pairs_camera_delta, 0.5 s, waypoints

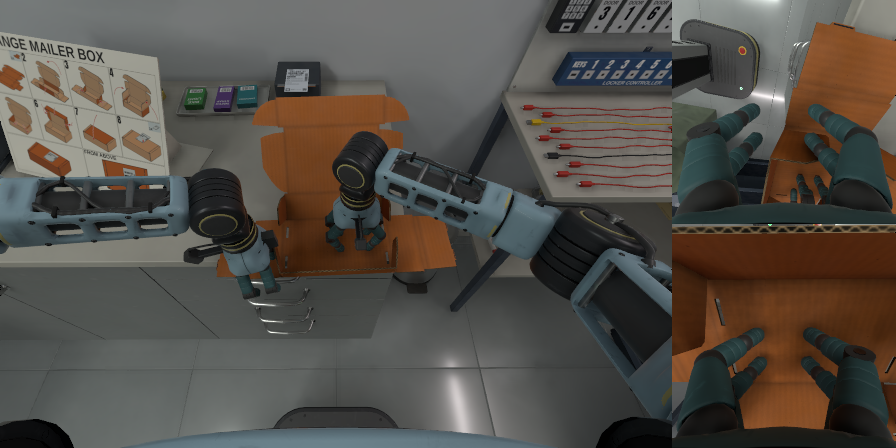R 37 29 670, 0 55 83, -100 4 -3, 40, tips 19 -28 131, 19 28 131, -19 28 131, -19 -28 131. L -133 89 602, 8 52 85, -22 -82 52, 49, tips 18 33 131, 19 -33 131, -19 -33 131, -19 32 131. Base. Head 0 56. Camera 1487, 0 -55 -83

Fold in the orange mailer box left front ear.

R: position x=+1 y=+5 z=+8 rotation rx=-0.3 ry=+0.2 rz=-0.1 grip=+5 thumb thumb_x=+1 thumb_y=-1 thumb_z=+1 index index_x=+0 index_y=+3 index_z=+1 middle middle_x=+0 middle_y=+7 middle_z=+1 ring ring_x=+0 ring_y=-1 ring_z=+0 | L: position x=+62 y=+12 z=+4 rotation rx=-1.9 ry=+0.2 rz=-0.1 grip=+1 thumb thumb_x=+0 thumb_y=+0 thumb_z=+0 index index_x=+0 index_y=-1 index_z=+0 middle middle_x=+0 middle_y=+0 middle_z=+0 ring ring_x=+0 ring_y=+2 ring_z=+0 | base forward=+0 left=+0 turn_left=+0.0
